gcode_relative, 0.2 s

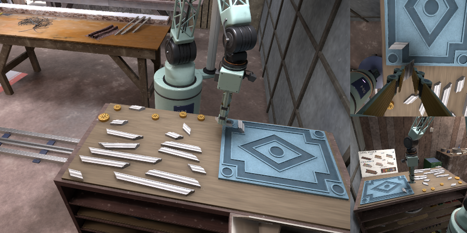R 536 40 101, 0 -3 -100, 84 -55 2, 24. Base. Camera 1277 -378 786, -74 21 -64, 26 96 1

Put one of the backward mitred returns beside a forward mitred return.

G91 G1 X7.9 Y31.1 Z-8.0 A-0.2 B0.0 C4.3 S15.2
